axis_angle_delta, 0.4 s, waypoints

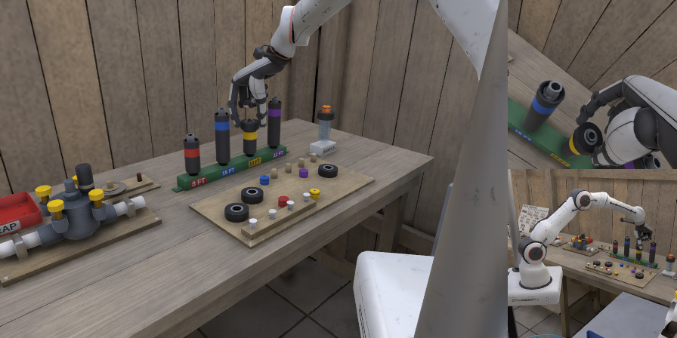R 723 425 918, 0 0 -100, 60 80 0, 11, tips -5 43 177, 47 89 178, 9 63 99, -14 58 88, -31 58 79. Base. Camera -270 280 1218, 90 12 -41, 13 -99 1

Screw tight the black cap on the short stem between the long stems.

position: 0.0 0.0 0.0; rotation: -0.58 -0.20 0.79 0.1; gripper: 0.4; thumb: 2.0 0.5 -0.2; index: -1.4 -0.5 -0.3; middle: 0.0 0.0 0.0; ring: 0.0 0.0 0.0; little: 0.0 0.0 0.0
base: 0.0 0.0 0.0
